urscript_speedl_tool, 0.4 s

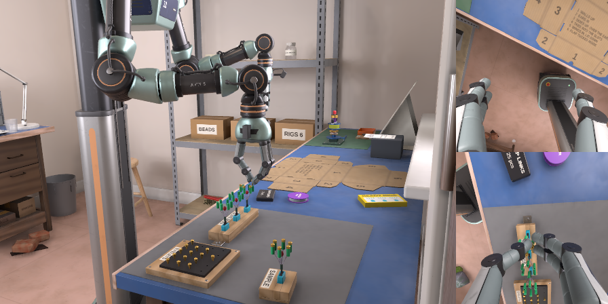R 55 281 969, -1 100 0, 89 1 -45, 0, tips 0 -8 146, 12 7 146, -12 9 147. L 141 180 1608, 0 100 0, -6 0 -100, 126, tips 0 75 145, 12 -74 147, -12 -74 147. Base. Camera 389, -1 22 98, 100 3 0

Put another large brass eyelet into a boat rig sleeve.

speedl(in_tool([0.001, 0.001, 0.007, 0.00, 0.00, 0.00]), a=5) # right
rq_move(254) # right
set_thumb([0.000, -0.003, -0.001]) # right
set_index([0.000, 0.000, 0.000]) # right
set_middle([0.000, -0.002, -0.003]) # right
speedl(in_tool([0.000, 0.000, 0.000, 0.00, 0.00, 0.00]), a=5) # left
rq_move(0) # left
set_thumb([0.000, 0.000, 0.000]) # left
set_index([0.000, 0.000, 0.000]) # left
set_middle([0.000, 0.000, 0.000]) # left
set_base([0.000, 0.000, 0.000])
